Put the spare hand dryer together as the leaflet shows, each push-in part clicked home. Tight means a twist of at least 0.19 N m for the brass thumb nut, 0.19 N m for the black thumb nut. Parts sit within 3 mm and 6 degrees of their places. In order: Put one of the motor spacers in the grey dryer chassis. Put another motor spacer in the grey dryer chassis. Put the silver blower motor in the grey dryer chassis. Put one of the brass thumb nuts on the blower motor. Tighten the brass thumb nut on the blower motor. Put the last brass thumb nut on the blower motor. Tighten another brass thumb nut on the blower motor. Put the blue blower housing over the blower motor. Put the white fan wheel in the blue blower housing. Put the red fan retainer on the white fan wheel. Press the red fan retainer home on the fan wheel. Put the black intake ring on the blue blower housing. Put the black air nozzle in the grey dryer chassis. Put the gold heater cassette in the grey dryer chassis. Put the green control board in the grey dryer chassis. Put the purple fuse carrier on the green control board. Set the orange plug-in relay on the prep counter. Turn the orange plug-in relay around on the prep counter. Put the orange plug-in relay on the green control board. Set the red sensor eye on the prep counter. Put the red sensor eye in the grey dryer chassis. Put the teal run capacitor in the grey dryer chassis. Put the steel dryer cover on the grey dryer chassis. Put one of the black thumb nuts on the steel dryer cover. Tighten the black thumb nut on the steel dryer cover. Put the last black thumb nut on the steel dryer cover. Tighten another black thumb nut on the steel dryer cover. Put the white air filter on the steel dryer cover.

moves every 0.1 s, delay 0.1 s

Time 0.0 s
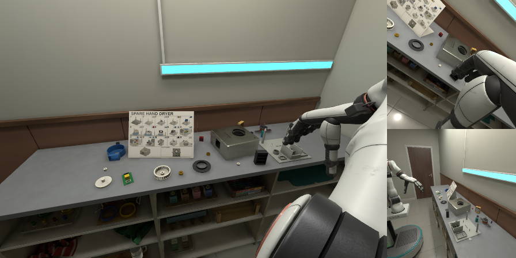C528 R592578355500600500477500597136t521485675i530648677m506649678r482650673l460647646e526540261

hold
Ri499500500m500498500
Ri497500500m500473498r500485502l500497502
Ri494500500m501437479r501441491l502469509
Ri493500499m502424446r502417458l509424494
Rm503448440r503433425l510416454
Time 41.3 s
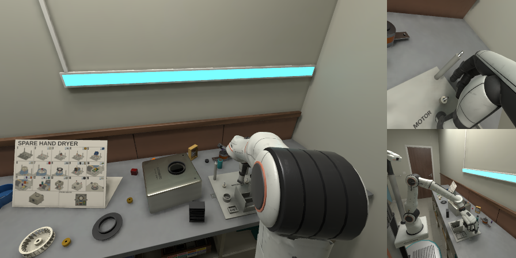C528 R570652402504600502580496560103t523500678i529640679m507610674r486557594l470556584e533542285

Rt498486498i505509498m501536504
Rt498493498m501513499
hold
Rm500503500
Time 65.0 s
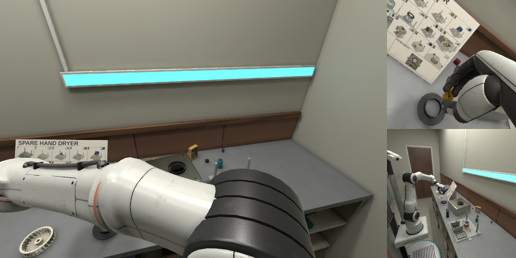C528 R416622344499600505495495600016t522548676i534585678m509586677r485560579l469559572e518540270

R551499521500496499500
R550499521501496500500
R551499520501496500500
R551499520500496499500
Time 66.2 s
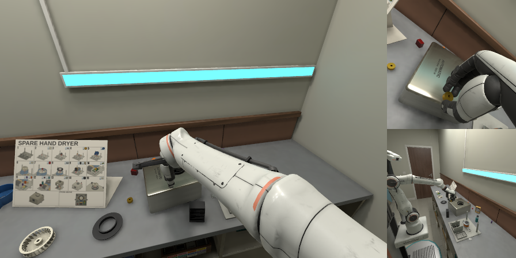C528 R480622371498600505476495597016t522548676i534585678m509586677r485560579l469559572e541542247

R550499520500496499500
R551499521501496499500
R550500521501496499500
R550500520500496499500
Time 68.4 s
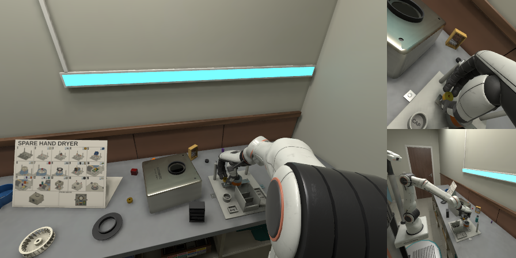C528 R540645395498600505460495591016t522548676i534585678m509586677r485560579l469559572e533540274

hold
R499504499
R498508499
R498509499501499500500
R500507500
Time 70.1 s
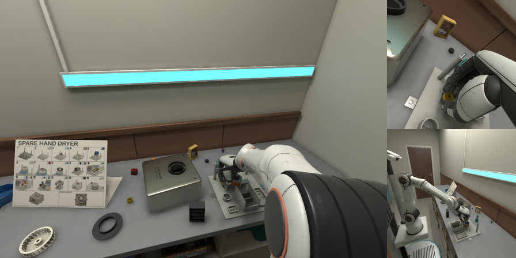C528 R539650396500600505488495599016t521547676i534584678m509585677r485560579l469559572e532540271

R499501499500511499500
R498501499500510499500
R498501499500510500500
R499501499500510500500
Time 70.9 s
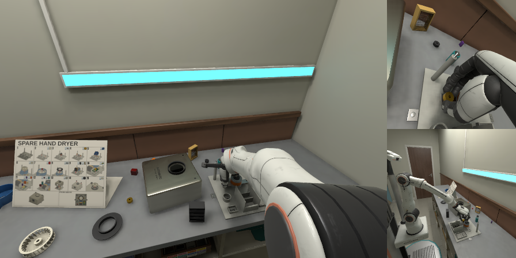C528 R539650395501600505520495598016t520547676i534584678m509586677r485560579l469559572e531539268

R498501500500509500500
R499501500500506500500
hold
hold
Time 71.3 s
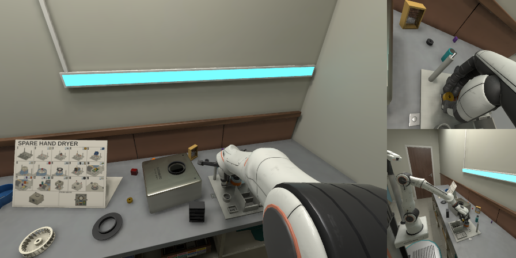C528 R539650396502600505531494595016t521547676i534584678m509586677r486561580l469559572e531539268

hold
Rt502507498i499497499m500497499
Rt501500500i500499500m500499500
Rt500499500i500501500m500501500
Rt500499500i500502500m500502500
Rt500498500i500503500m500502500
Rt500497500i500503500m500502500
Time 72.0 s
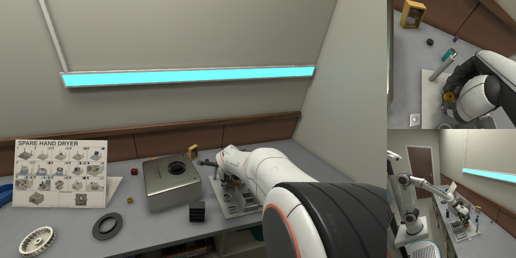C528 R539650395502600505531494595021t521545676i534586678m509588678r486561580l469559572e531539268

R500499499t500496500i500503500m500504500
Rt500498500m500503500
Ri500503500r500499502l501498504
Rt501500500r500497509l500498504
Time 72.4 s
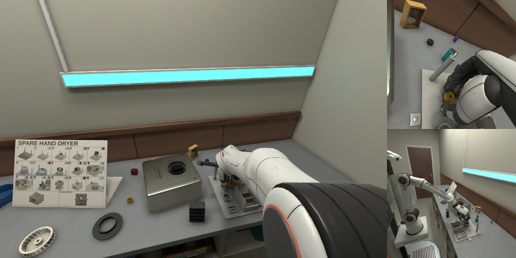C528 R539650395502600505531494595028t521541676i534590678m509592678r486560580l469559573e531539268

R500500501499499500500r500499507l501497508
R499500503497496501500i500501500r500499504
R499500504497493501500t500499500r500500503l500500504
R499500504497493501500r500500503l501500503
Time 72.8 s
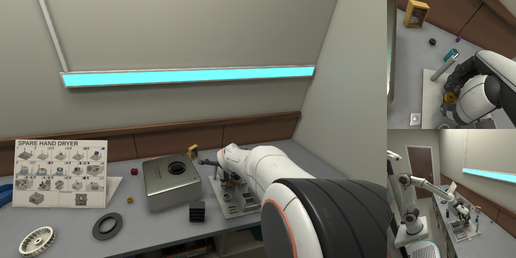C528 R538651396501600502525498597029t521541676i534592678m509592678r486558588l469556581e531540270

R500500504498495501500r500500503
R502499507r500500503l501500502
R501499506l500500502
R498499505t500503500r500499502
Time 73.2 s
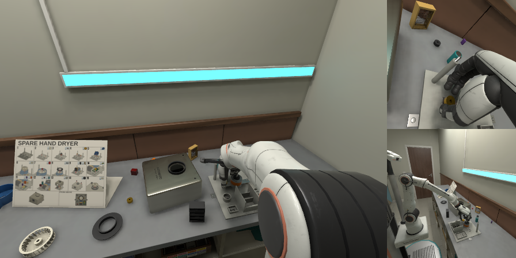C528 R538651399500600500520500598034t521536677i534592678m509592678r486558592l470556584e531540273

R496499505t500506499
R496500505t500507499r500499501
R497499505t500509498
R497499506t500510498
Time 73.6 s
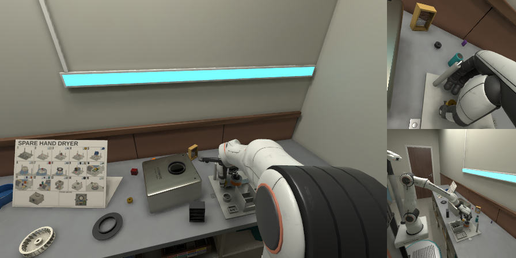C528 R536651400500600500521500598034t522536677i534592678m509592678r486557594l469556585e531540275

R498499507t500510498
R500499508t499509498
R502499507t498507499
R503499506
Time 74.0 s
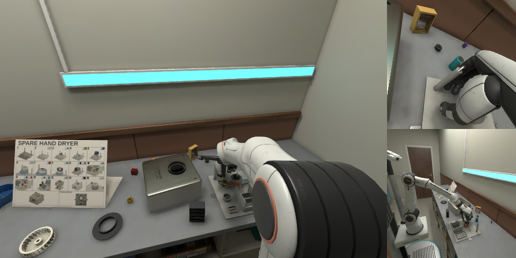C528 R536651403500600500521500598026t524544676i534592678m509592678r486557594l469556585e531540278

R504499506t497502500
R505500505t496500500
R505500504t496498500
R506499503t496497500
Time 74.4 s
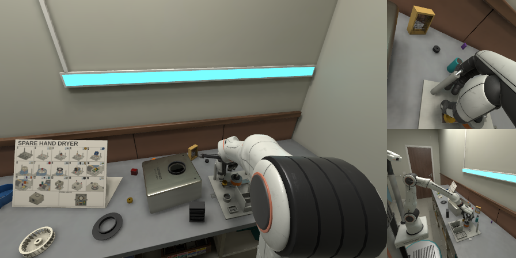C528 R537651406500600500521500598024t523546676i534592678m509592678r486557594l469556585e531541280

R506499502t496496500
R507500501t497495501
R507500500t497495501
R508500499t497494501
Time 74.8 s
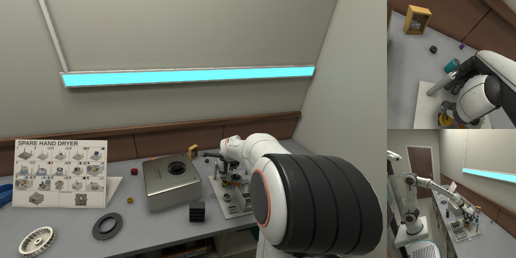C528 R540650407500600500521500598026t522545676i534592678m509592678r486557594l469556585e532541281

R508501497t496494501
R507501496t496493501
R507498495t496492501
R507494495
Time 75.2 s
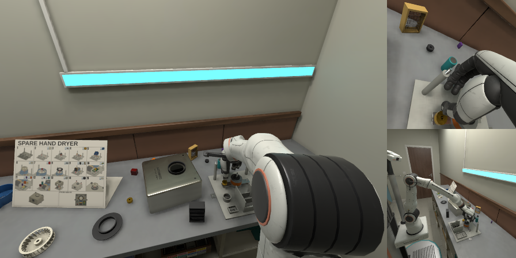C528 R543650407500600500521500598026t520544676i534592678m509592678r486557594l469556585e532541281

R504490492t498491501
R498486487t499492502
R492488482t500492502
R488495479t502493502
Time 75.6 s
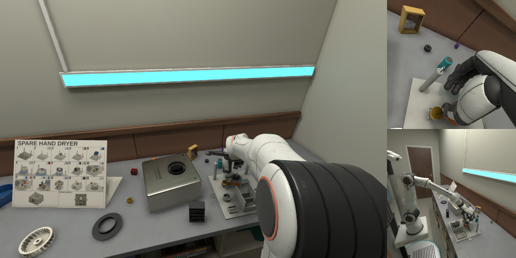C528 R543646404500600501520499598032t518538677i534592678m509592678r486557594l469556585e532540277

R490499485t503503499
R495500493t502505499
hold
hold
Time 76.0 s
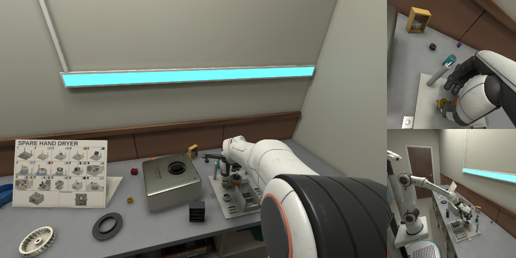C528 R539645399501600500521499598031t521540677i534592678m509592678r486557594l469556585e531540271

R499505498
R498510496
R498513498
R499512502
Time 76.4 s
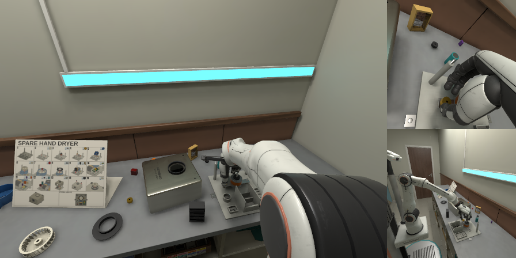C528 R539648398500600500521500598031t521540677i534592678m509592678r486557594l469556585e531540271

R498509504
R496503505t501505499
R496499505t501506499
R496499506t501508498
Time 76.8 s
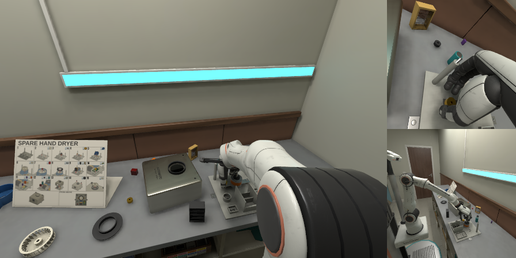C528 R537651399500600500521500598035t521536677i534592678m509592678r486557594l469556585e531540274

R497499507t500509498
R498499507t500510498
R499499507
R501498508t498509498
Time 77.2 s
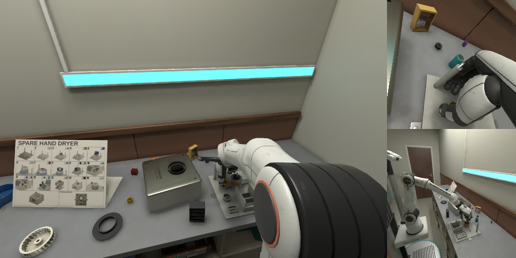C528 R536651402500600500521500598031t523539677i534592678m509592678r486557594l469556585e531540276

R502498507
R503499506t496505499
R504499506
R506499505t495501500
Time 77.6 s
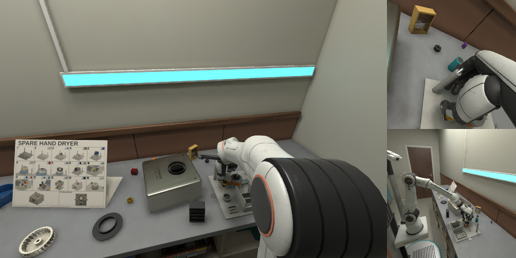C528 R536651405500600500521500598024t524546675i534592678m509592678r486557594l469556585e531540279

R506500504t496498500
R507500503t495496501
R507499502t495495501
R507499501t495494501
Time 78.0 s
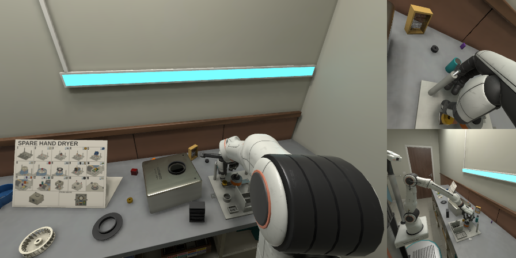C528 R539651407500600500521500598024t522546676i534592678m509592678r486557594l469556585e532541281

R508500499t496494501
R508501498t496493501
R508501496t496492501
R508500495
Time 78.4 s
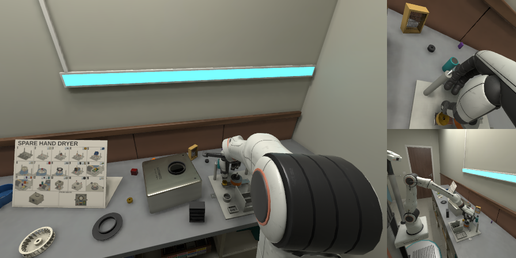C528 R541651407500600500521500598025t521546676i534592678m509592678r486557594l469556585e532541281

R507496495t496490501
R506492495t497490502
R501488490t499491502
R495486484t500491502
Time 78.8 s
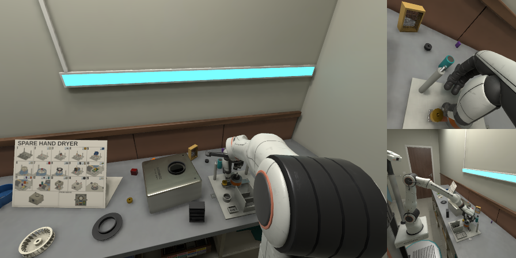C528 R544649406500600500521500598029t517541676i534592678m509592678r486557594l469556585e532541280

R490490481t503493501
R488497481t505495501
R493499489t503504499
R497500496t502506499
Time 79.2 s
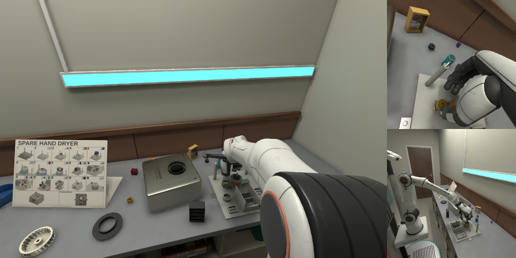C528 R540646399500600501521499598036t520534678i534592678m509592678r486557594l469556585e531540271

Rt501505499
Rt501503500
hold
R499504498
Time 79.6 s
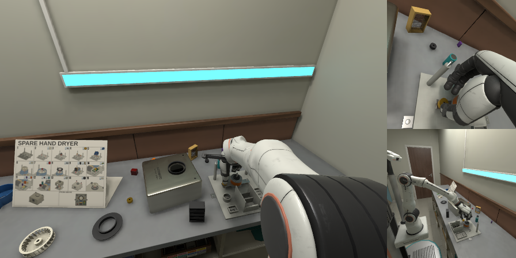C528 R540646398500600500521500598030t521540677i534592678m509592678r486557594l469556585e531540271

R497510496
R497513499
R499512503
R498508505
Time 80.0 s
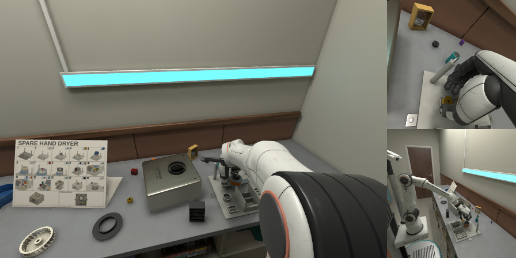C528 R539650398500600500521500598033t521538677i534592678m509592678r486557594l469556585e531540272

R496502505t500505499
R496499505
R496499506t500508498
R497499507t500509498
